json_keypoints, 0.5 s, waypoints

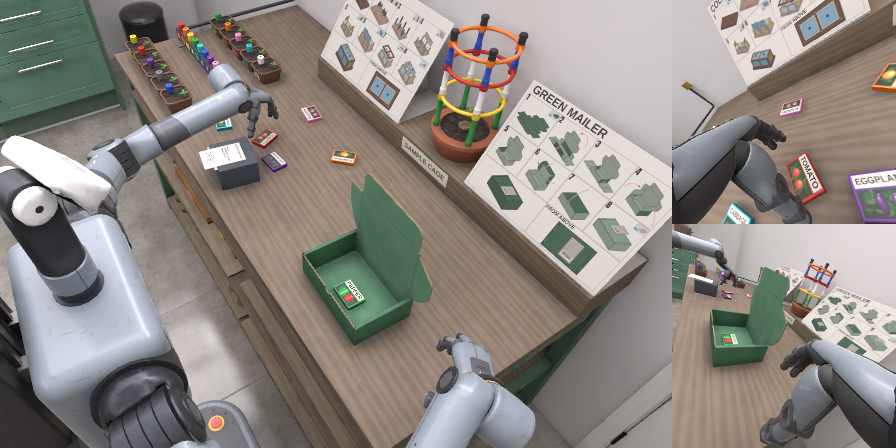R 533 -293 950, -8 29 -95, 71 69 15, 78, tips 17 -1 124, 28 94 125, 6 94 125, -13 40 66. L 597 624 866, 0 -2 -100, -88 -48 1, 95, tips 17 9 123, 29 -103 125, 6 -102 125, -13 -40 66. Base. Camera 144 -531 1819, 35 56 -75, 86 -51 2
{"right": {"points": [542.1, -327.7, 1064.3, 498.3, -326.4, 942.3, 567.8, -259.2, 957.3], "thumb": [16.7, -0.6, 123.8], "index": [27.8, 93.6, 125.2], "middle": [5.6, 93.8, 124.8], "ring": [-13.1, 40.0, 66.3]}, "left": {"points": [596.9, 625.8, 985.7, 546.5, 596.3, 866.0, 647.8, 651.5, 865.3], "thumb": [17.1, 9.3, 123.0], "index": [28.7, -102.7, 124.6], "middle": [5.6, -102.5, 124.8], "ring": [-13.1, -40.1, 66.3]}, "base": [0.0, 0.0, 0.000]}

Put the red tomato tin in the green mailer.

{"right": {"points": [542.0, -327.8, 1064.3, 498.2, -326.5, 942.4, 567.7, -259.3, 957.4], "thumb": [16.8, -0.5, 123.8], "index": [28.1, 93.1, 124.8], "middle": [5.6, 93.6, 124.7], "ring": [-13.1, 40.0, 66.4]}, "left": {"points": [603.4, 625.2, 931.6, 553.3, 598.7, 811.9, 653.9, 648.0, 811.3], "thumb": [17.1, 7.3, 123.9], "index": [28.7, -100.7, 124.6], "middle": [5.6, -101.5, 124.8], "ring": [-13.2, -40.1, 66.4]}}
